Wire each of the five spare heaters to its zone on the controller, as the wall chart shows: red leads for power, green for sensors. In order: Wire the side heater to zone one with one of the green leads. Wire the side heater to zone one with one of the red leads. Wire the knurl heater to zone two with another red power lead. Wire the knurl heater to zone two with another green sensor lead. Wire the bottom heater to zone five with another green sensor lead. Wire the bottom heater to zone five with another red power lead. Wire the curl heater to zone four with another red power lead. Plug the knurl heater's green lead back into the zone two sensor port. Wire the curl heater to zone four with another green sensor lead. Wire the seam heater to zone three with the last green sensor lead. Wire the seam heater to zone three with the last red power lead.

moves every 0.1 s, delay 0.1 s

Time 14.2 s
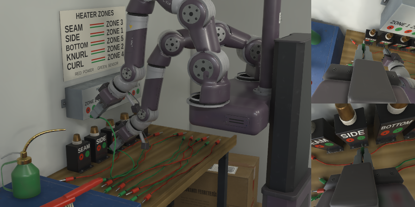C514 R453650660440571536552500585010e511544641 L443602613440571535549499587008e494494586

hold
L502499501
R501499501 L502499502
hold
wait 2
R498497502
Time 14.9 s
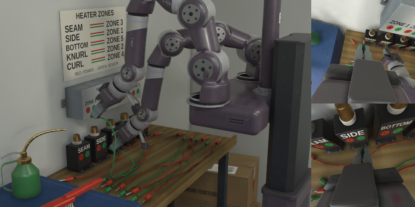C514 R453650660440571536552500585010e511544641 L443603613440572535549499587008e494494586

R495494505500499499500
R494494507
R493496507
R492497506
R491497506500499501500
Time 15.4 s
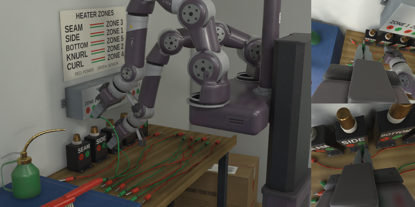C514 R450648663441573535551500586010e510543643 L443602613440571535549499587008e494494586

R487497508501500503500
R483497510
hold
R483497510
hold
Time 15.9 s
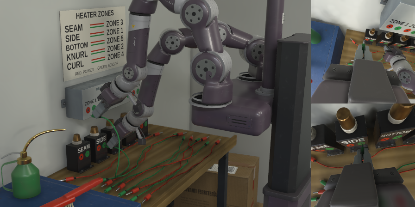C514 R450648663442574534550500586009e510543644 L444602612439571535549499587008e494494586

hold
R486497508
R490497505
R494497503501501504500
R499497500500500503500
